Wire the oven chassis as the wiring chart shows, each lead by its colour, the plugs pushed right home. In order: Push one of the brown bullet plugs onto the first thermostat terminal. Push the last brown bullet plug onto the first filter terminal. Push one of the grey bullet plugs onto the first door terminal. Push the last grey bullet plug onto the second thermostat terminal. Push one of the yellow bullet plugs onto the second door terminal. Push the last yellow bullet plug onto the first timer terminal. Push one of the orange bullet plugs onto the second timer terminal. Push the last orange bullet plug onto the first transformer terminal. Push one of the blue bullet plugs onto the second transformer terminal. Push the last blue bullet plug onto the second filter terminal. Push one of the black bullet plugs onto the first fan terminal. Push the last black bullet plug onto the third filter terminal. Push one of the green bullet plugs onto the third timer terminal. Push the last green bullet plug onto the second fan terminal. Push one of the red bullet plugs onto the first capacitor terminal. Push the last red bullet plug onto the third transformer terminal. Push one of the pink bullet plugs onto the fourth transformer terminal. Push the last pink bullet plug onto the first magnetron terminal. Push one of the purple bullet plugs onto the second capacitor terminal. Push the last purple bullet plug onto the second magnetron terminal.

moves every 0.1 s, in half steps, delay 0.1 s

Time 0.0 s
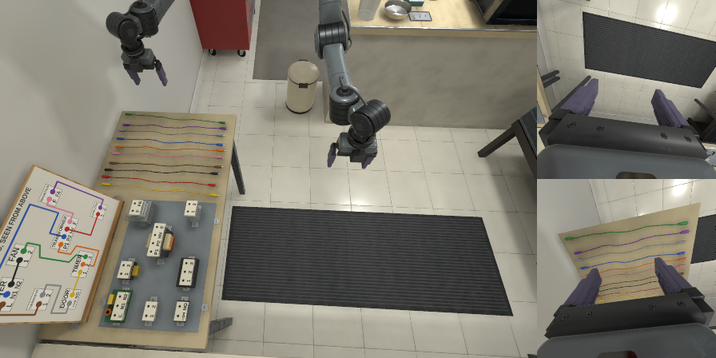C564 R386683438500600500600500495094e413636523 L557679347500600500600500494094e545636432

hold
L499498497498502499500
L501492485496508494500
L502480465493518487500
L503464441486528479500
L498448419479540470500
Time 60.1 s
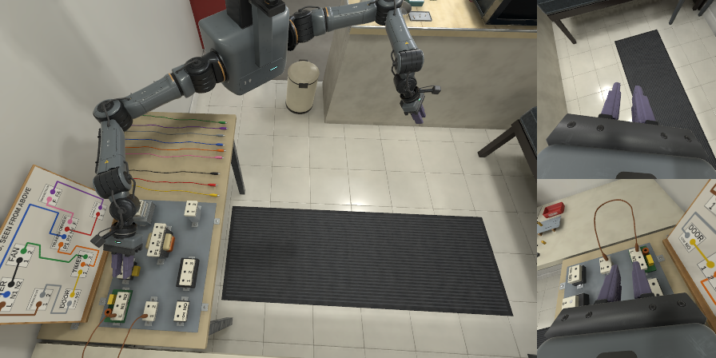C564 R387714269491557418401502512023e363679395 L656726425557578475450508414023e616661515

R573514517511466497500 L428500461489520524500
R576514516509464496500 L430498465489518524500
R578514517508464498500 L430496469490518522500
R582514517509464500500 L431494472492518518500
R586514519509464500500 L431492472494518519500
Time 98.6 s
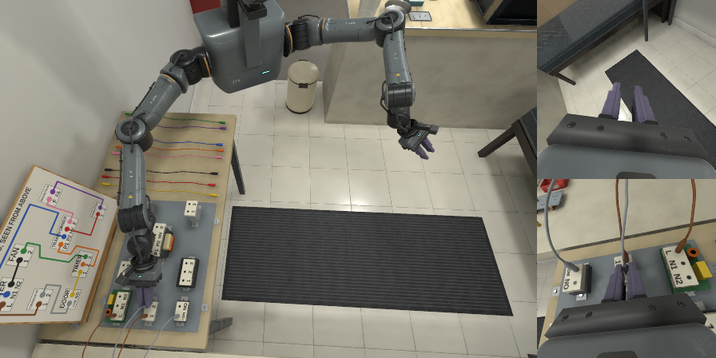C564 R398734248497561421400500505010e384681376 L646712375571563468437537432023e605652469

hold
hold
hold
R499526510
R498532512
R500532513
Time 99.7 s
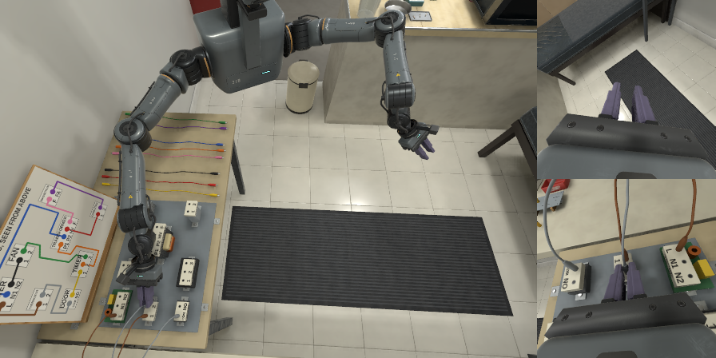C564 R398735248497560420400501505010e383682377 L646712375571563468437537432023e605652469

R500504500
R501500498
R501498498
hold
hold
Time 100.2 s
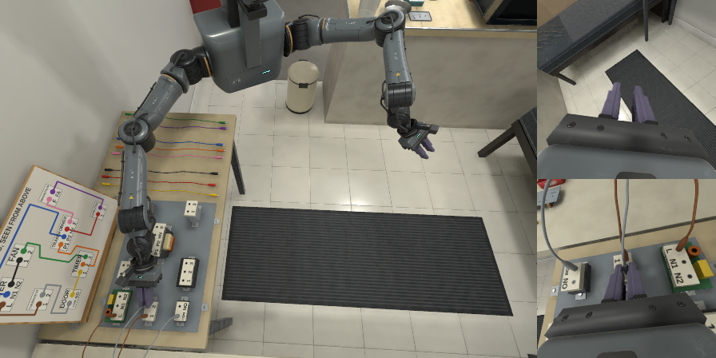C564 R398735248496563422400500505010e387681375 L646712376571563468437537432023e604652469

hold
hold
R501496498
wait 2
R500498500
R500502500500500500513
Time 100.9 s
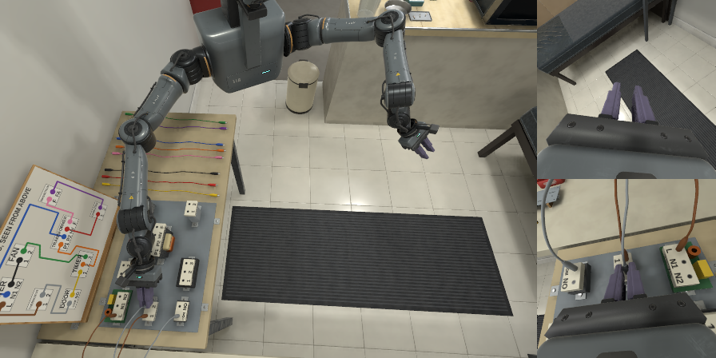C564 R398735248496563422400500505010e387681375 L646712376571563468437537432023e604652469

hold
hold
hold
R499500502
R500492508
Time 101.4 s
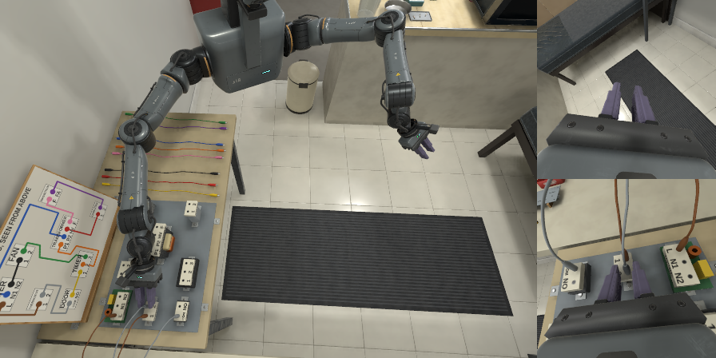C564 R398735248496563422400500505023e387681375 L646712376571563468437537432023e605652469

R499480516
R500464527
R502452540
R502444553
R501440563
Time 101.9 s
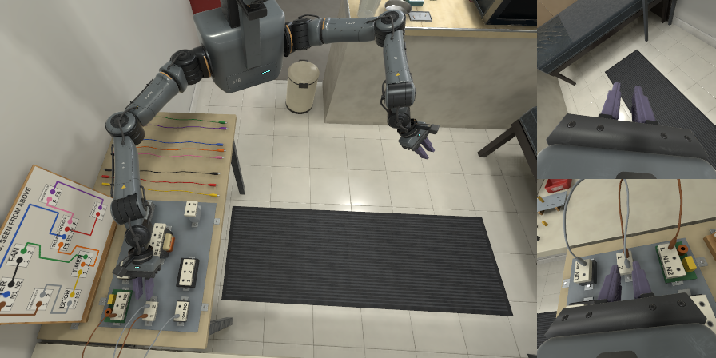C564 R398724257496562422400500505023e374676382 L646712376571563468437537432023e605652469

R502438566
R505440563 L494502498499502502500
R516446549502496501500 L471512487498508512500
R529456534502492501500 L447522475497516522500
R549466524504488501500 L434524471496522526500
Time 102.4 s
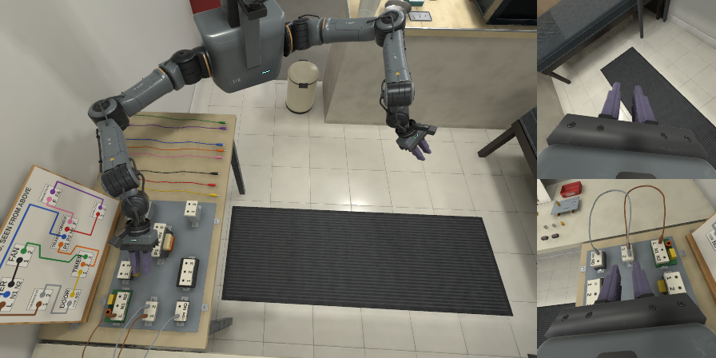C564 R401710271498563422400500503023e364673389 L642714374565567465432532434023e605652469

R565478520505482504500e516480490 L427520471496524526500e508502515
R580488519506478506500 L424516474498524527500
R589496517506474508500 L424512476499524525500
R597500518504472508500 L423510478499526525500
R601504519504470508500 L421508479501528523500
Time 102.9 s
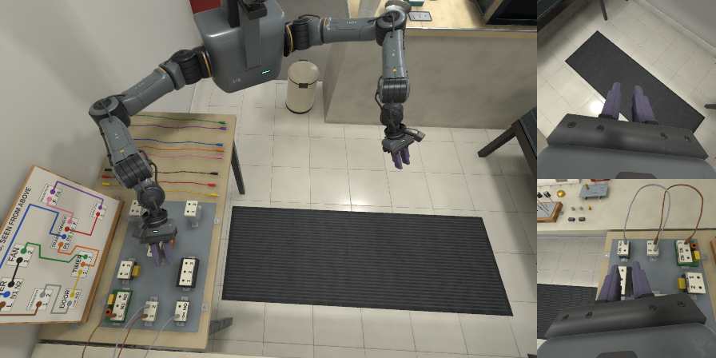C564 R424706277511566426402494480023e369668385 L619719366535579450412510454023e607654472

R605506520503468509500 L421506484502528521500
R603506520503468509500 L423502486502528520500
R604508524503468509500 L424502489502528520500e499498497
R600508527503468509500 L421502490505528518500
R600508529501468509500e541486482 L422502494505530516500
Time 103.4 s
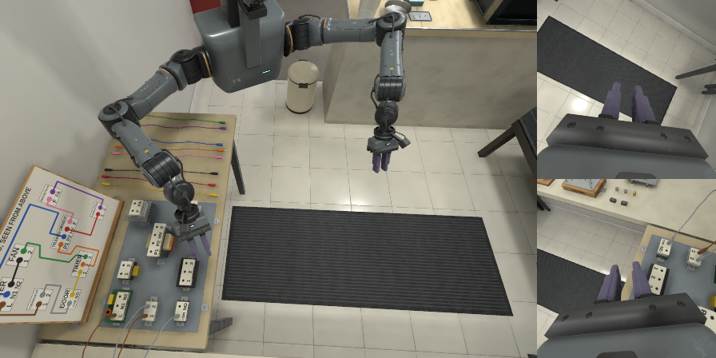C564 R450707283525570433412487454023e378667380 L599720362508584447403495476023e607655472

R598506529501468509500 L422502496505530516500
R597504533501466509500 L422502501507530517500
R594504534500468508500 L424502501510532516500
R588502534498468508500 L427504504510532514500
R583500535498468508500 L429504507510530514500
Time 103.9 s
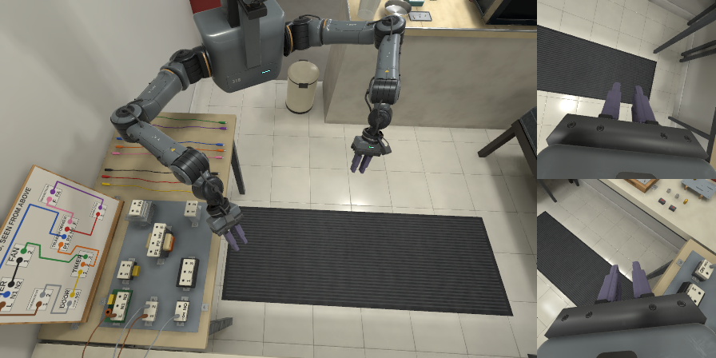C564 R477709291538573443432481429023e390664375 L578720362481587455402481505023e605655467

R579498535498470508500 L430504509510530514500
R578496537498472508500 L429506511511532512500
R573494535496472507500 L433506513513530511500
R570494537496472507500 L434506515515530511500
R566494537496472507500 L434508517515530511500
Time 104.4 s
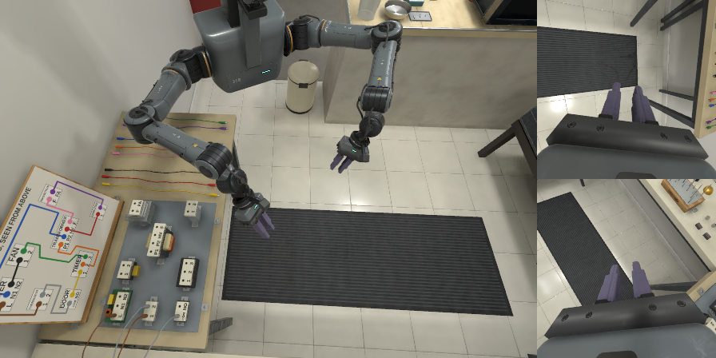C564 R500708302548575454458473413023e404662372 L557722366459588477411467531023e599655457

R562494536496474507500 L438508516515528511500
R548494528496480505500 L452504514514522509500e469490465
R533494521497486503500e518488502 L465502510511516506500e474488475
R515496511497492501500e506490502 L482500505505508504500
hold
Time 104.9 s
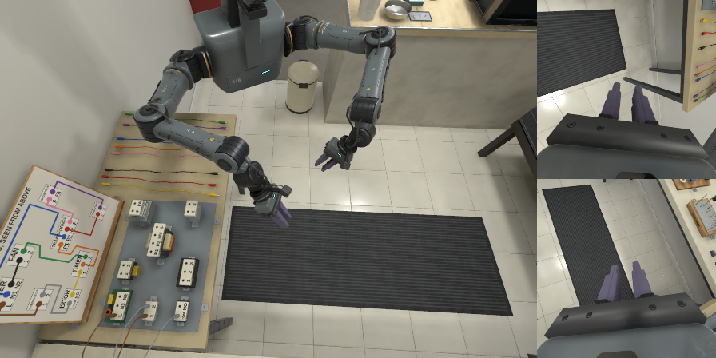C564 R512706309552576460475469408023e411660372 L545723369450587494420457543023e593653449

R500502500
L500500500
hold
B500500495
B500500485
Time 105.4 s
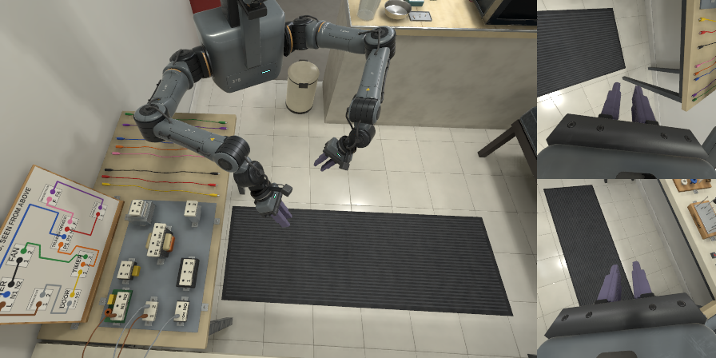C564 R511707309552576460475469408023e410659372 L544723369450586495421457543023e592653448

B500500475
B500500465
B500500456
B500500447
B500500440
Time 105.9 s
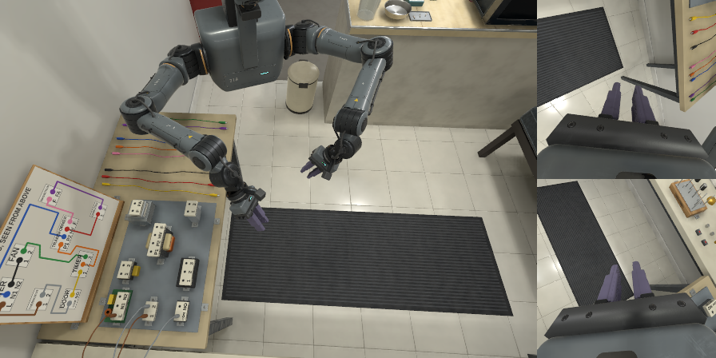C564 R489706305546576454463469412023e399659379 L529723361449586501427456552023e588653436

B500500434
B500500429
B500500425
B500500423
B500500422
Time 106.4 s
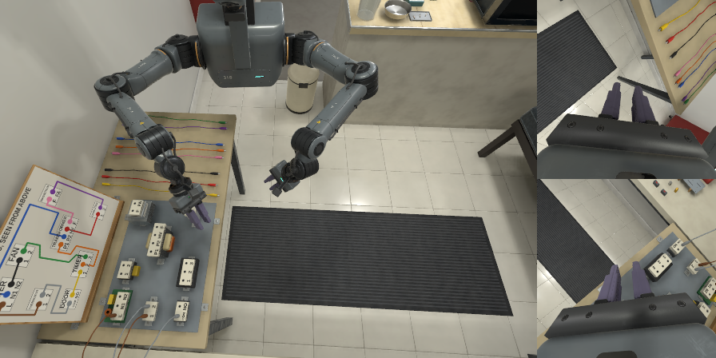C564 R439706307532575443441469425023e373659401 L493723350452586514443456570023e570653408

B500500423
B500500425
B500500428
B500500433
B500500439
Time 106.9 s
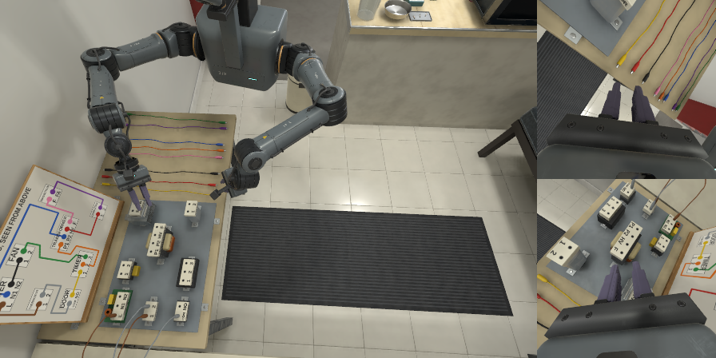C564 R389706324515575436422469445023e352659434 L452723349458586528466456583023e543653382

B500500446
B500500454
B500500462
B500500472
B500500482
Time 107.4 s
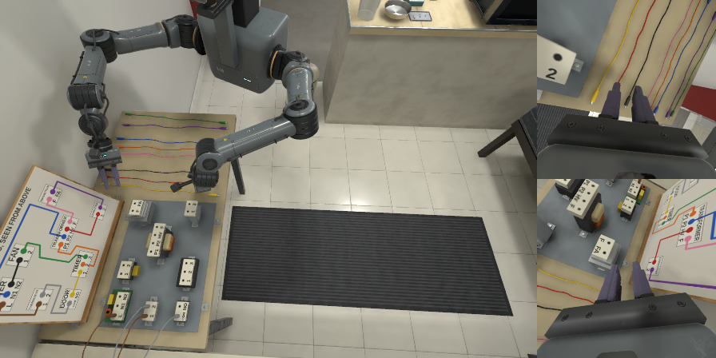C564 R359706342502576434413469461023e343659460 L426723355464586535482456588023e518653369

hold
hold
hold
hold
hold
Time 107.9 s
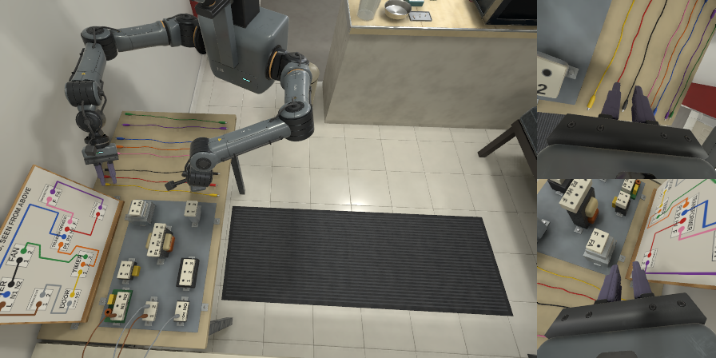C564 R357706344502576435413469462023e343659462 L425723355464586536483457589023e517653368

R499514496504492502500 L501508497497506495500
R502528492508484504500 L501516494491512489500
R501532494510480508500 L504524495489516483500
R501532497511480509500 L508530497487518477500
R503528501511482512500 L512528499485518474500
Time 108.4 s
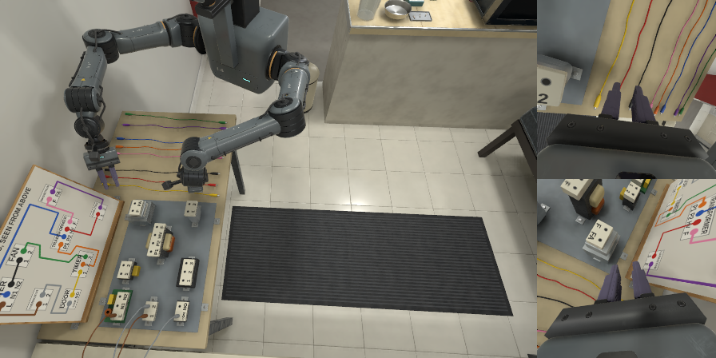C564 R358712342506580440420468450023e345660459 L426727355476591533488464592023e510651370

R504524502511484512500 L516524499484518472500
R502520503511484512500 L521518498484518472500
R501518504509486513500 L521514496484516472500
R502514506509488513500 L523510494484516472500
R502514506509486513500 L523508494483514471500
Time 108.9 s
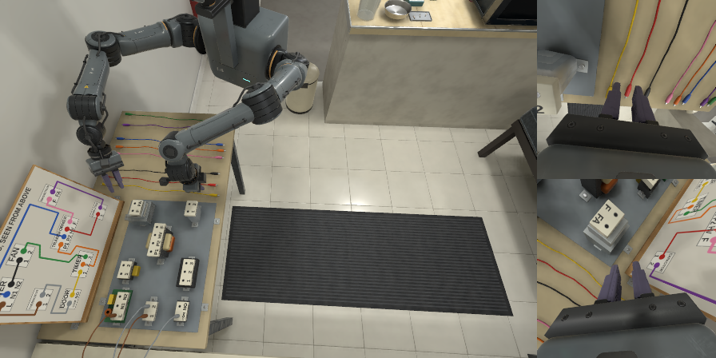C564 R358718343504586449432465435023e350658454 L431733354505598520497480598023e492645377

R500514507509486513500 L524504493483514471500
R500512507511488512500 L523498492481514472500
R499510510512486514500 L522498490481512472500e442488543
R499510510511484517500 L521502491482510473500e443490545
R495508511510486515500 L513508494488508482500e460500529
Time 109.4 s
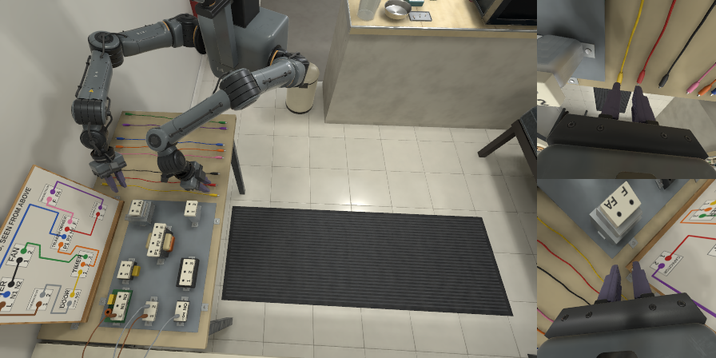C564 R358722346499591458447464423023e355656449 L437733351533594501506497600023e477641387

R498506508508490512500 L508514497493504490500e477508513
R498502504504496507500 L505510497497502495500
R500500500502498503500
hold
hold
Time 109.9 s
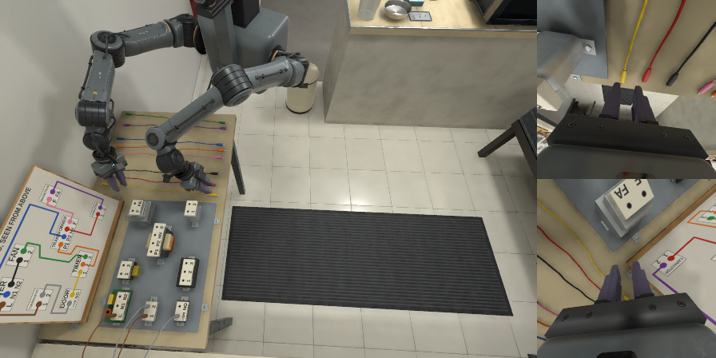C564 R358723347495592462455464418023e358654447 L439735351540592495509501600023e471642391

L504518499501498497515
L506532498
L504522499501500497500
L502510499
L502518499
